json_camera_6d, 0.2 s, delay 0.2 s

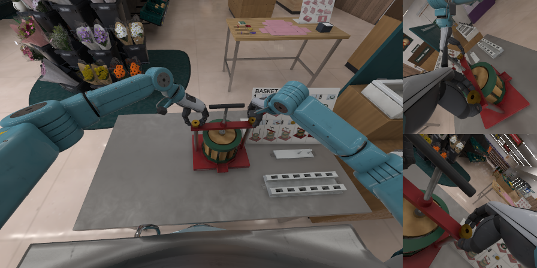R 213 -58 607, 1 61 79, -4 -79 61, 36, tips 16 21 124, 24 72 125, 7 72 125. L -25 -48 599, -2 60 80, -99 12 -11, 32, tips 17 -23 124, 24 -70 125, 6 -69 124. Base. Head -3 53. Camera 695, 0 -60 -80
{"right": {"position": [0.213, -0.058, 0.607], "rotation": [-0.999, 0.040, -0.022, -0.045, -0.792, 0.609], "gripper": 0.036, "thumb": [0.016, 0.021, 0.124], "index": [0.024, 0.072, 0.125], "middle": [0.007, 0.072, 0.125]}, "left": {"position": [-0.025, -0.048, 0.599], "rotation": [0.159, 0.788, -0.595, -0.987, 0.117, -0.108], "gripper": 0.032, "thumb": [0.017, -0.023, 0.124], "index": [0.024, -0.070, 0.125], "middle": [0.006, -0.069, 0.124]}, "base": [0.000, 0.000, 0.000], "head": [-0.051, 0.923]}

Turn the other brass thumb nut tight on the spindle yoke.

{"right": {"position": [0.213, -0.058, 0.607], "rotation": [-0.708, 0.561, -0.429, -0.707, -0.560, 0.433], "gripper": 0.035, "thumb": [0.016, 0.021, 0.124], "index": [0.024, 0.072, 0.125], "middle": [0.007, 0.072, 0.125]}, "left": {"position": [-0.024, -0.047, 0.599], "rotation": [0.773, 0.504, -0.386, -0.635, 0.612, -0.472], "gripper": 0.035, "thumb": [0.016, -0.022, 0.124], "index": [0.024, -0.072, 0.125], "middle": [0.007, -0.071, 0.125]}, "base": [0.000, 0.000, 0.000], "head": [-0.051, 0.923]}
